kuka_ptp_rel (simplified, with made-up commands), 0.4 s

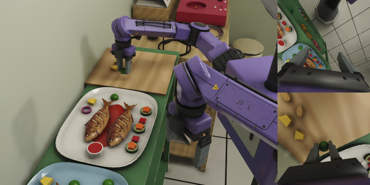R joints 146 96 46 99 -48 -127 5, 412 -539 68, 0 0 -100, -70 71 0, 33. L joints 155 41 62 111 -4 -114 119, 369 139 266, 0 0 -100, -37 93 0, 94. Torso joints 770. Base. Camera 589 638 844, -16 -78 -61, -98 21 0

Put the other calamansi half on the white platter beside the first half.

R: PTP_REL {A1 -1.64, A2 -4.45, A3 -0.66, A4 12.14, A5 1.73, A6 5.57, A7 10.18}
R: GRIP(32.4)
L: PTP_REL {A1 0.02, A2 -0.06, A3 0.02, A4 0.00, A5 0.03, A6 0.02, A7 0.03}
